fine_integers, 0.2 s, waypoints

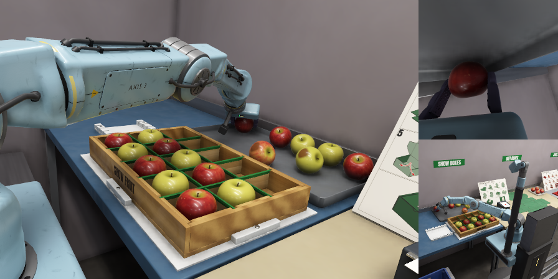R 808 416 40, 51 47 -72, -67 74 1, 64. Base. Camera 106 -357 299, 58 75 -30, 80 -59 8
80849,41588,4021,-8659,22505,3549,6376,0,0,0

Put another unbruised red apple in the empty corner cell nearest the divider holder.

80216,41243,5021,-9010,22393,3689,6106,-1,-8,0
